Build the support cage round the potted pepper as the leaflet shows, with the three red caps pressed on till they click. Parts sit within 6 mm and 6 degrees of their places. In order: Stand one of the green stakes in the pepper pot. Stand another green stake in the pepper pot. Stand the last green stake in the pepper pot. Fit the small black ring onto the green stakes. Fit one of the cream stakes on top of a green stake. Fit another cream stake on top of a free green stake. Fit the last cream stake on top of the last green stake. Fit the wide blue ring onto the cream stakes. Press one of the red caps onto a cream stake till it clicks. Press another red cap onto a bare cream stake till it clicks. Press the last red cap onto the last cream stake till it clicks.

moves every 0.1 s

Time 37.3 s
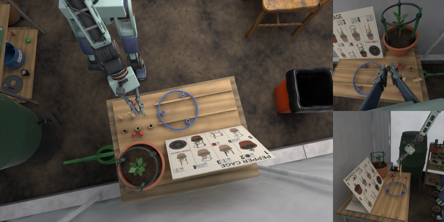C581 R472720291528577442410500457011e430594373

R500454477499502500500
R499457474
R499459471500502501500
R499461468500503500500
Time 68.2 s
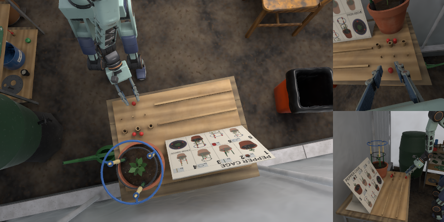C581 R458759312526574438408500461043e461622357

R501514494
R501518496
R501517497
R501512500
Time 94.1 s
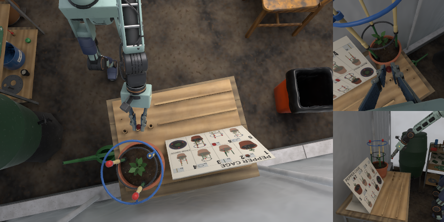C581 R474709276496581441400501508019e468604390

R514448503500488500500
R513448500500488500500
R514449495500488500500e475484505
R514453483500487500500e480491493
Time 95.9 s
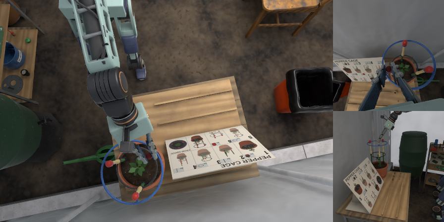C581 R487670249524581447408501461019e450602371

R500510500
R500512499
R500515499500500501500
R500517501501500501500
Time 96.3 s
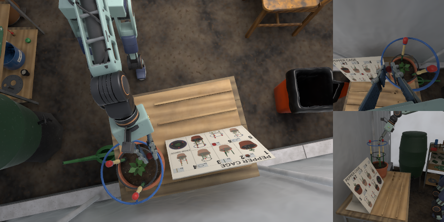C581 R487675249523581447408501461019e450603370

R501517501502500501500
R500522502504500502500
hold
R500521501
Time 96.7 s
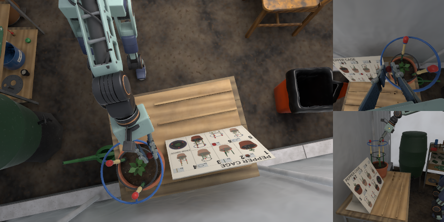C581 R487676249523581446408500461019e451603370

hold
hold
R501514500503500501500
R501508500502500500500e503502500
R500502499501500500500
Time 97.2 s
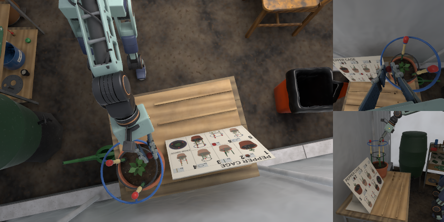C581 R487676249523581446408501461019e451603370

R500497499500500500500
hold
R501497500
hold
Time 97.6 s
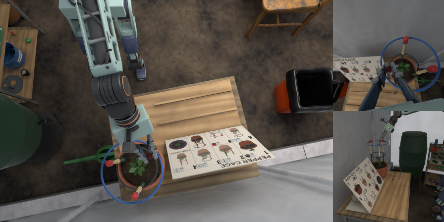C581 R487675249523581447408501461019e451603370

hold
hold
R500501500
R500502500
hold
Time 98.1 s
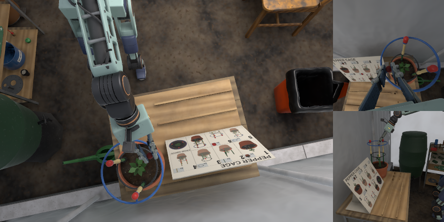C581 R487676249523581447408501461019e451603370

hold
hold
R500499500500500500517
R500497500
R499493501
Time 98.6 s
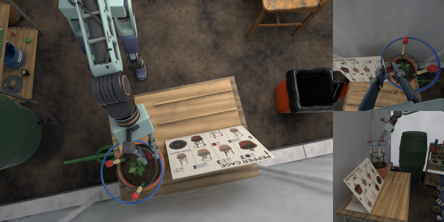C581 R487675249523581447408501461032e451603370

R498489503500500500513
R496483509
R493479516500500500509
R488482526
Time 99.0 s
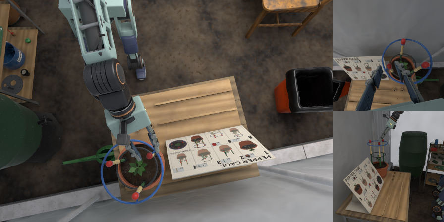C581 R485667254523581446408501461049e449599375

R484488534500500500512
R484492536
R486494534500500500506
R489496524
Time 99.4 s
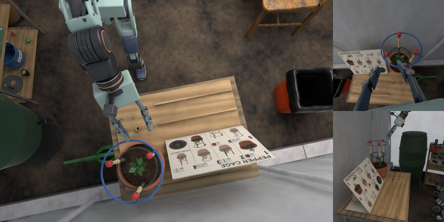C581 R478664270524580446408501461060e440590389

R493498514
R497500506
hold
R500500500
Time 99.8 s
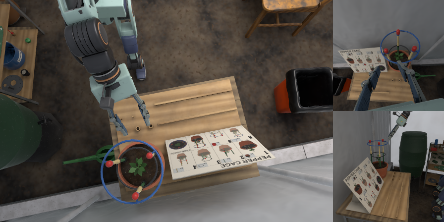C581 R477664272524581446408501461060e437588392

hold
hold
hold
hold
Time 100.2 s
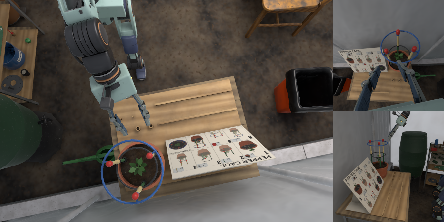C581 R477664272524581446408501461060e437588392

hold
hold
hold
hold
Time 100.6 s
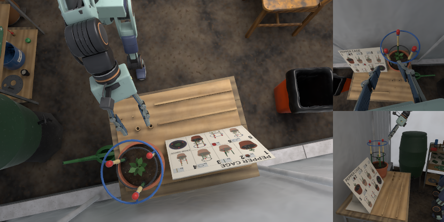C581 R477664272524581446408501461060e438588392

done
